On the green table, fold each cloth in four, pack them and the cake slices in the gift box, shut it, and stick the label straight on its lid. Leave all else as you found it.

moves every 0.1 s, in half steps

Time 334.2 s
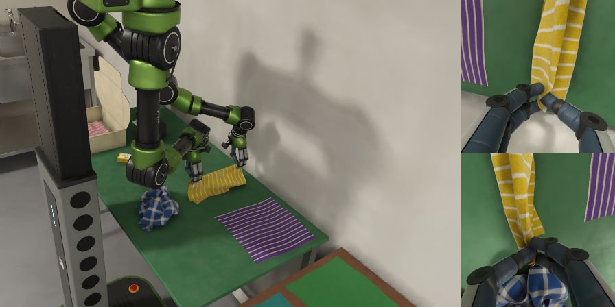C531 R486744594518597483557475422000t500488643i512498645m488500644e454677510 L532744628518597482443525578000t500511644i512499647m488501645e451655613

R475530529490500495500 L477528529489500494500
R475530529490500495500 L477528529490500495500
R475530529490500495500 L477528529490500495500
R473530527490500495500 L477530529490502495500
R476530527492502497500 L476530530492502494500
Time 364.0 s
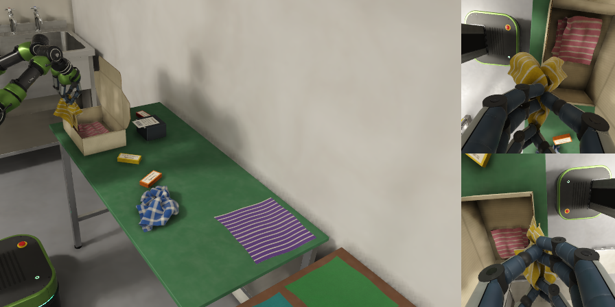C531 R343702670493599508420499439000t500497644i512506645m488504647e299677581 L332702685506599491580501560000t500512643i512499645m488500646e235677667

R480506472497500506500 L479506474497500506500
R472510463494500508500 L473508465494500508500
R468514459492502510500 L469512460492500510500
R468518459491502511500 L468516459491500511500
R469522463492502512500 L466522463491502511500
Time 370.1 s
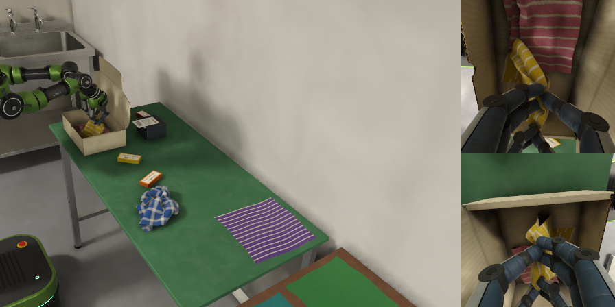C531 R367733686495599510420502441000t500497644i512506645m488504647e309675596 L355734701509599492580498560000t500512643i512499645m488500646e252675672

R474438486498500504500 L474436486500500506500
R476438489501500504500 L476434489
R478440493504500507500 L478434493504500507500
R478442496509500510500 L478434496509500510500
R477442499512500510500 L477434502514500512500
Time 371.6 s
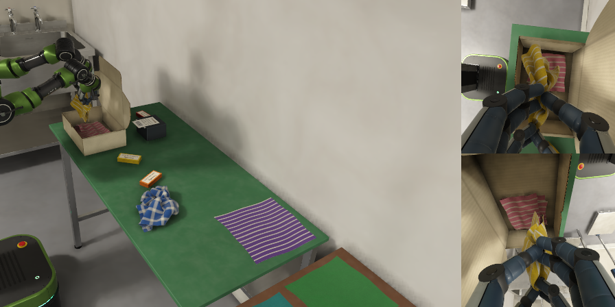C531 R356709687469585542420500440000t500497644i512506645m488504647e305677587 L345701701481595525580500560000t500512643i512499645m488500646e259673669

R494502505526500520500 L500484497526500520500
R494506505526500520500 L500486497526500520500
R493508507526500520500 L500488497526500520500
R493508507523500517500 L499490496523500517500
R494506505519500512500 L499494496519500512500
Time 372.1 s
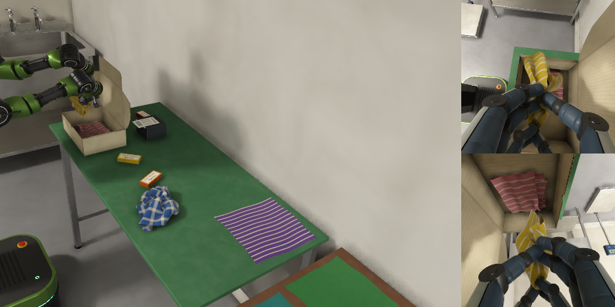C531 R354710689458571556420500440000t500497644i512506645m488504647e304677585 L346698701468585542580500560000t500512643i512499645m488500646e265671667

hold
R496500501506500503500 L497496500506500503500
hold
hold
hold
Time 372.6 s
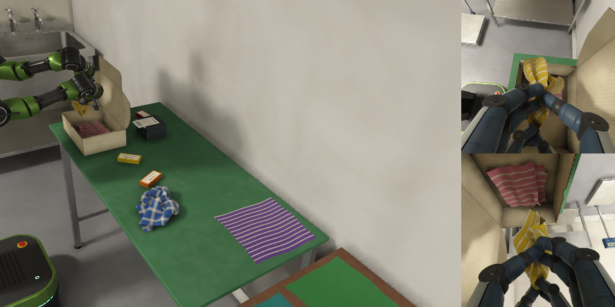C531 R354710689455566560420500440000t500497644i512506645m488504647e303677584 L346698700465581547580500560000t500512643i512499645m488500646e266671666

hold
hold
hold
Rt500519487i500486493m500482490
Rt500499497i500502499m500501497
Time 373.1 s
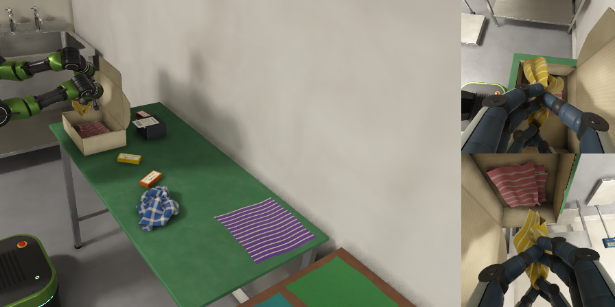C531 R354710689455566560420500440000t500497644i512506645m488504647e303677584 L346698700465581547580500560000t500512643i512499645m488500646e266671666

Rt500478501i500518501m500519500
Rt500472502i500523502m500525501
Rt500472502i500523502m500526501
Rt500486501i500512501m500515500
Rt500495500i500505500m500506500
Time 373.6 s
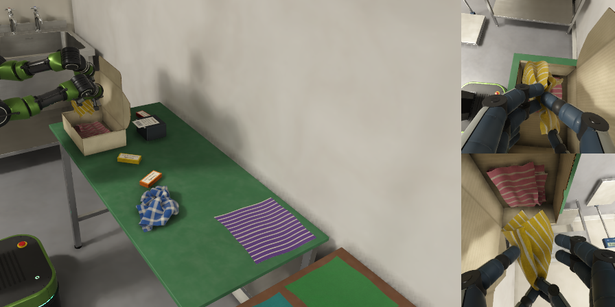C531 R354710689455566560420500440046t500467645i512530647m488531647e303677584 L346698701465581547580500560000t500512643i512499645m488500646e266671666

hold
Rt500501500
hold
hold
hold
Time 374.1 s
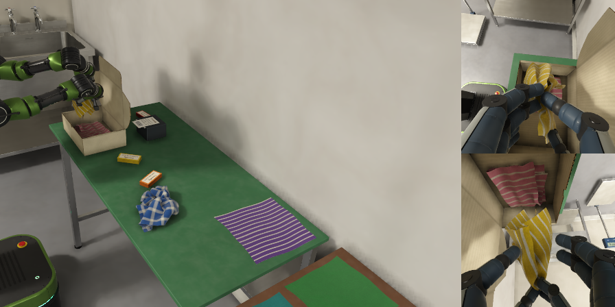C531 R354710689455566560420500440046t500468645i512531647m488531647e303677584 L346698701465581547580500560000t500512643i512499645m488500646e266671666

hold
hold
hold
hold
hold
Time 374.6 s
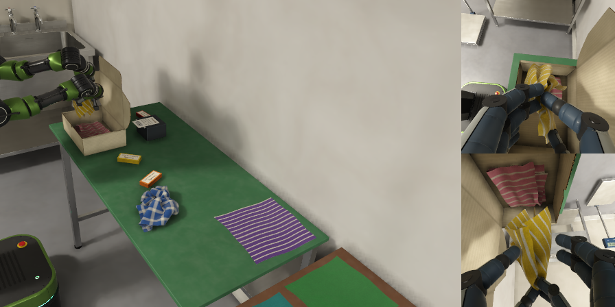C531 R354710689455566560420500440046t500468645i512531647m488531647e303677584 L346698701465581547580500560000t500512643i512499645m488500646e266671666

hold
hold
hold
hold
hold
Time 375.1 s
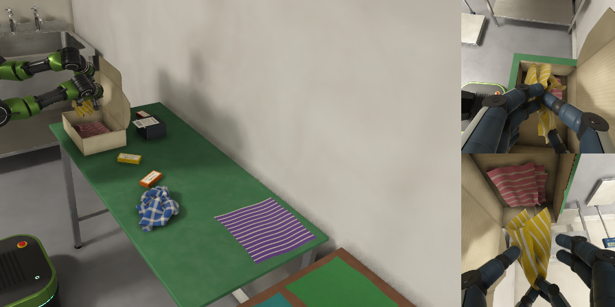C531 R354710689455566560420500440046t500468645i512531647m488531647e303677584 L346698701465581547580500560000t500512643i512499645m488500646e266671666

hold
hold
hold
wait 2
R501500501t500495500i500505500m500505500
R504500504t500493500i500507500m500507500
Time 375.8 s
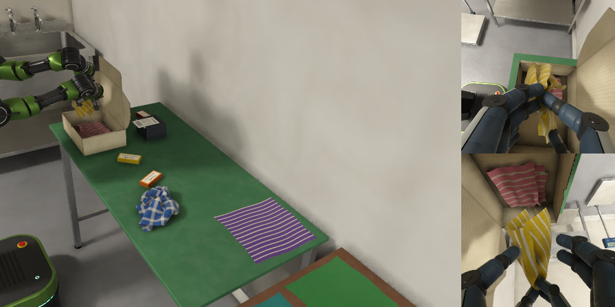C531 R354711689455566560420500440047t500467645i512532647m488532647e303677584 L346698700465581547580500560000t500512643i512499645m488500646e266671666

R509500510
R509502516
R505508517
R495512518
R488514516
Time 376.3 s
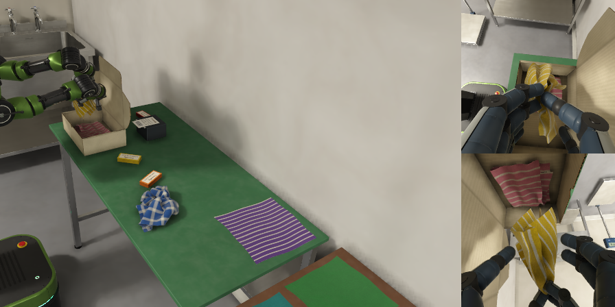C531 R356712693455566560420500440059t500461645i512537647m488538647e306677587 L346698701465581547580500560000t500512643i512499645m488500646e266671666

R485514516
R485514516
R487514515
R487514515
R485514516
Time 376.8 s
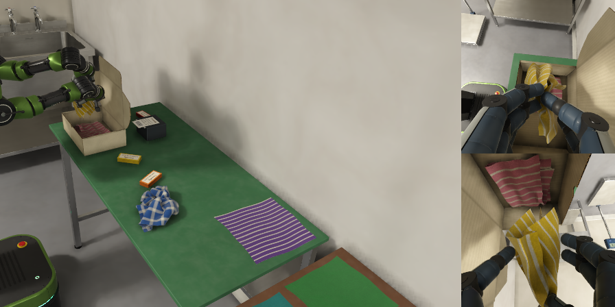C531 R353715696455566560420500440059t500461645i512537647m488538647e306677588 L346698700465581547580500560000t500512643i512499645m488500646e266671666

R485512513
R490508509
R493504504
hold
R497500500
R497500500
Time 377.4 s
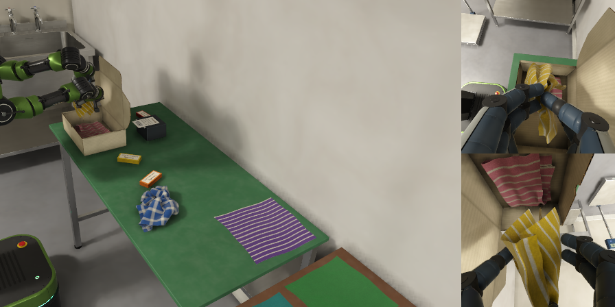C531 R352717698455566560420500440059t500461645i512537647m488538647e306677588 L346698701465581547580500560000t500512643i512499645m488500646e266671666

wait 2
Rt500505500i500495500m500495500
hold
Rt500505500i500495500m500495500
Rt500505500i500495500m500495500
Rt500505500i500495500m500495500
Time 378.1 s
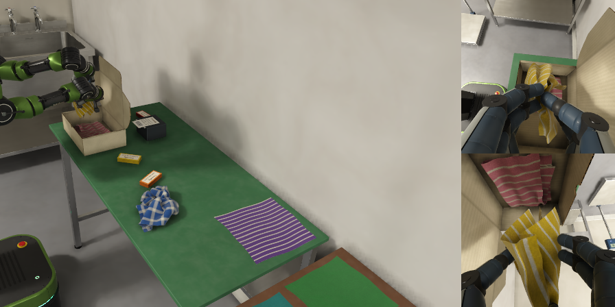C531 R352717698455566560420500440049t500467646i512532647m488533647e306677588 L346698701465581547580500560000t500512643i512499645m488500646e266671666

Rt500505500i500495500m500495500
Rt500505500i500495500m500495500
Rt500505500i500495500m500494500
Rt500505500i500495500m500494500
Rt500505500i500495500m500494500
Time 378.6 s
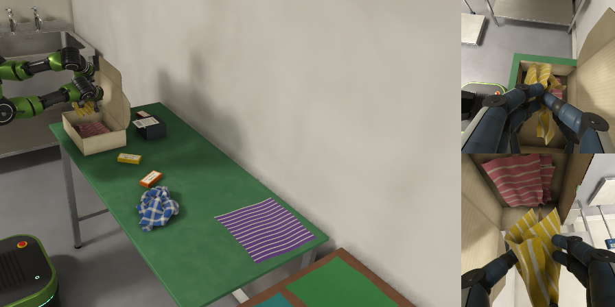C531 R352717698455566560420500440033t500474646i512525647m488525647e306677588 L346698701465581547580500560000t500512643i512499645m488500646e266671666

Rt500505500i500495500m500494500
Rt500505500i500495500m500494500
Rt500505500i500495500m500494500
Rt500505500i500495500m500494500
Rt500505500i500495500m500494500
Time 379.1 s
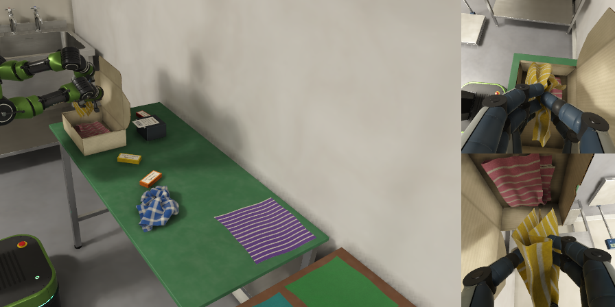C531 R352717698455566560420500440018t500482646i512518647m488516647e306677588 L346698701465581547580500560000t500512643i512499645m488500646e266671666

Rt500505500i500495500m500494500
Rt500505500i500495500m500494500
Rt500505500i500495500m500494500
Rt500505500i500494500m500494500
Rt500505500i500494500m500494500
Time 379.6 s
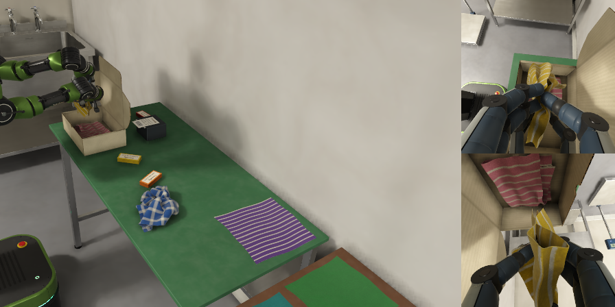C531 R352717698455566560420500440003t500489646i512511647m488508647e306677588 L346698701465581547580500560000t500512643i512499645m488500646e266671666

Rt500505500i500494500m500494500
Rt500506500i500494500m500493499
Rt500503499i500493499
Rt500504499i500494499m500495498
Rt500515493i500488495m500486494
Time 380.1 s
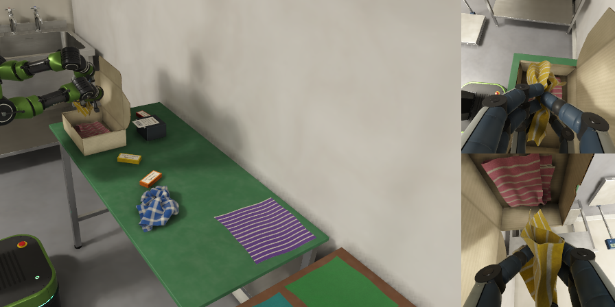C531 R352717698455566560420500440000t500489647i512507648m488506649e306677588 L346698701465581547580500560000t500512643i512499645m488500646e266671666

Rt500526486i500481490m500478489
Rt500533479i500475485m500472484
hold
Rt500530481
hold
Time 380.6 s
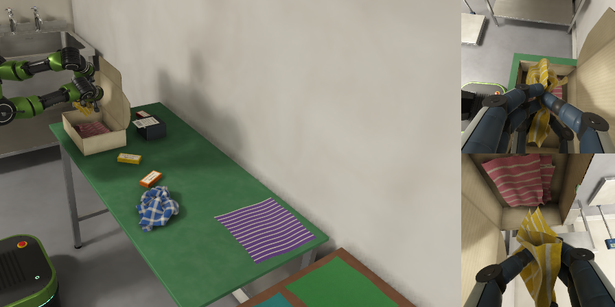C531 R352717698455566560420500440000t500493646i512504647m488504648e306677588 L346698701465581547580500560000t500512643i512499645m488500646e266671666

hold
hold
hold
hold
hold
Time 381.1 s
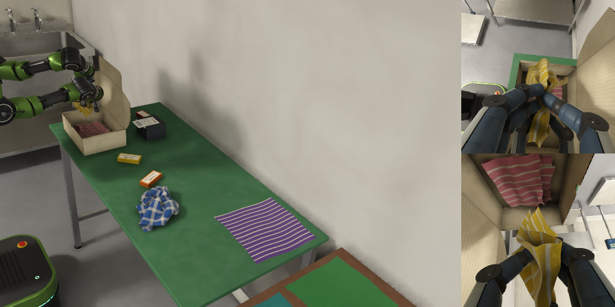C531 R352717698455566560420500440000t500493646i512504647m488504648e306677588 L346698701465581547580500560000t500512643i512499645m488500646e266671666

hold
hold
hold
hold
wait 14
R499498496496500498500 L499498499496500498500
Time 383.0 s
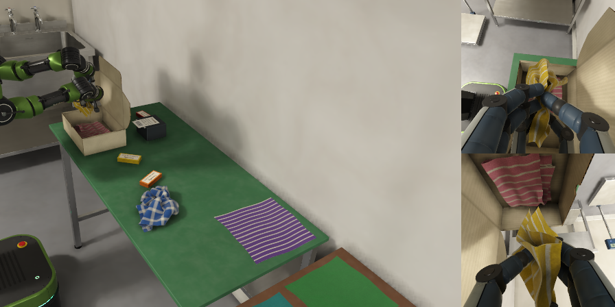C531 R352717698455566560420500440000t500493646i512504647m488504648e306677588 L346698701465582547580500560000t500512643i512499645m488500646e266671666

R500496492492502494500 L497498497492500494500
R502492487486502491500 L496498496486500491500
R504492483482500486500 L493496495482500486500
R504490480480500484500 L493496493480500484500
R505490479478500482500 L493496493478500482500
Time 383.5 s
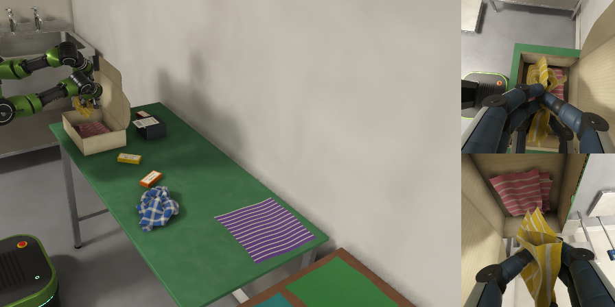C531 R353716695462576552420500440000t500493646i512504647m488504648e305677588 L345698699473589537580500560000t500512643i512499645m488500646e264672667

R505488479477500483500 L493498493477500483500
R505488479477500483500 L496496493477500483500
R507488480477500483500 L496498493478500485500
R505488479477500483500 L496498493480500484500
R505486479477500483500 L495498491480500484500
